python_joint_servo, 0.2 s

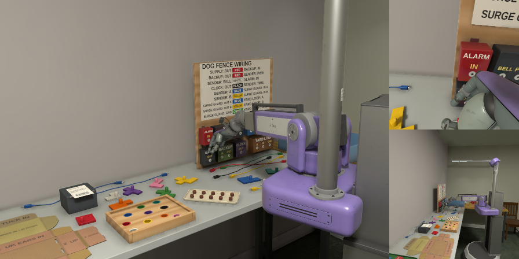R joints 32 83 84 35 -49 -5, 680 -248 133, 26 47 -85, 86 -51 -2, 9, tips 15 28 122, 15 67 123, 6 36 87, -9 31 78, -18 32 70. Torso joints 686. Base. Camera -370 1059 626, 64 -73 -22, -75 -66 -3
arm.servo_j([0.555, 1.449, 0.084, 0.616, -0.851, -0.086])
arm.gripper.move(0.009)
arm.move_thumb(0.015, 0.028, 0.122)
arm.move_index(0.015, 0.067, 0.123)
arm.move_middle(0.006, 0.036, 0.087)
arm.move_ring(-0.009, 0.031, 0.078)
arm.move_little(-0.018, 0.032, 0.070)
torso.move(0.686)
base.move(0.000, 0.000, 0.000)

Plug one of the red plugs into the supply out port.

arm.servo_j([0.607, 1.395, 0.096, 0.673, -0.821, -0.136])
arm.gripper.move(0.010)
arm.move_index(0.015, 0.068, 0.123)
arm.move_little(-0.018, 0.032, 0.071)
